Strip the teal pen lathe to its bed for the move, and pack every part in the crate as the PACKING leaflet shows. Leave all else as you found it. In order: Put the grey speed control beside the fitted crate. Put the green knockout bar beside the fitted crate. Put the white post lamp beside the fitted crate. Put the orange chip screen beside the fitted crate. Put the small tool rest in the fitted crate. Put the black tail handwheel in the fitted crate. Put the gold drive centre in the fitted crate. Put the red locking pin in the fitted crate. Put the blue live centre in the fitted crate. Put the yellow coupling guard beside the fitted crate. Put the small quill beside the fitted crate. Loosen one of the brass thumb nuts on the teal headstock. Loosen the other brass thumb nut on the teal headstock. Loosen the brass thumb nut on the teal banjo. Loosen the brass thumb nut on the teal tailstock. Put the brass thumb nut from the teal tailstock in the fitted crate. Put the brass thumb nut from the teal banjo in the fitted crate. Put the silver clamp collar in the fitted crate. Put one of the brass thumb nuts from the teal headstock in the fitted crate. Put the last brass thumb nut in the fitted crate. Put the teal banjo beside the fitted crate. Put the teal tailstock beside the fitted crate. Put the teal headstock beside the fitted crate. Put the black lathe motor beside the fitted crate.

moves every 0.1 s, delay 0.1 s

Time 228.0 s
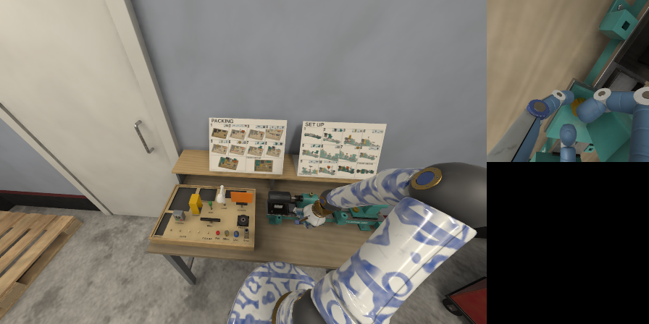C542 R572683347494598518510483598010t500501646i516510609m484510609e581553291 E504542

R507500511e507505503
R517499500e511503493
R522499497e514504491
R524500500t500504499e513505492
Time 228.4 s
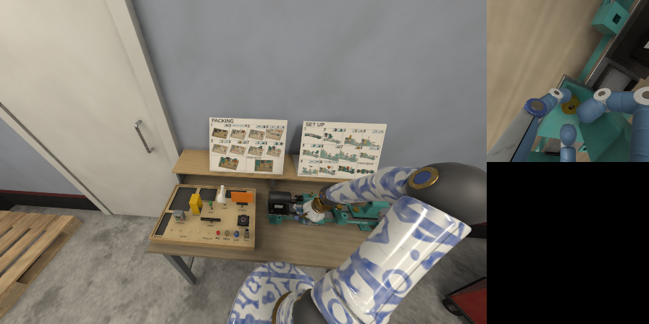C542 R575682349493598518510483598012t500496648i516510609m484510609e583554292 E504542

R514501494t500505498e506500492
R498500485t500507497e496494492
R482499487e487491500
R474500498t500501499e483493509
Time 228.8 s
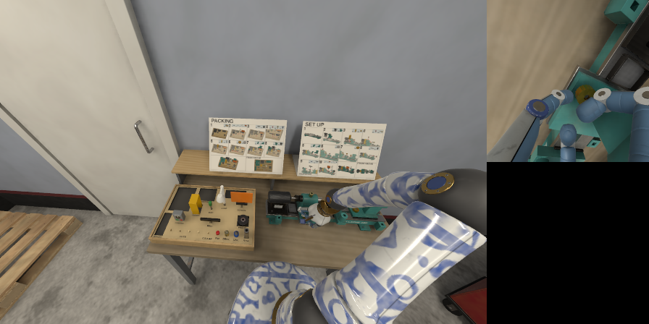C542 R578683345493598518511483598009t500500647i516510609m484510609e585554288 E504542

R480500513t500499500
R492500519
R506500511
R516500500
